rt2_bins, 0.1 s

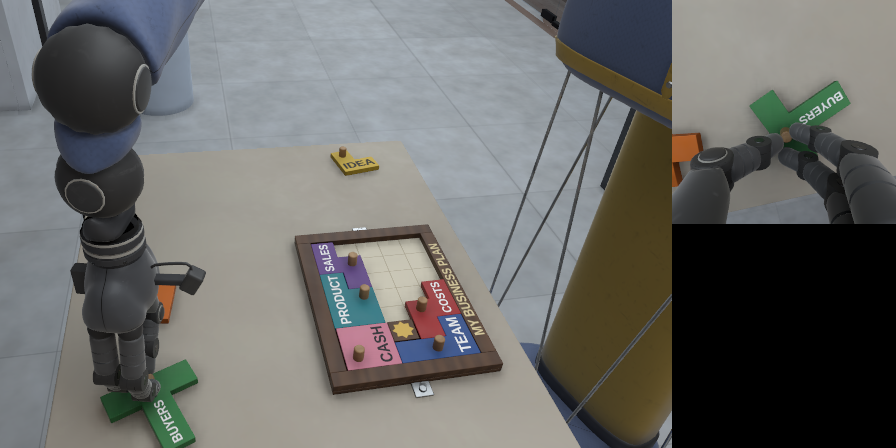R 902 11 37, 0 5 -100, 51 86 5, 0, tips 0 -12 176, 15 15 178, -15 4 175. Camera 945 508 620, -40 -69 -61, -88 46 6

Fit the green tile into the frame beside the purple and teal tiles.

0 126 127 136 128 128 128 255 128 128 128 128 128 128 128 128 128
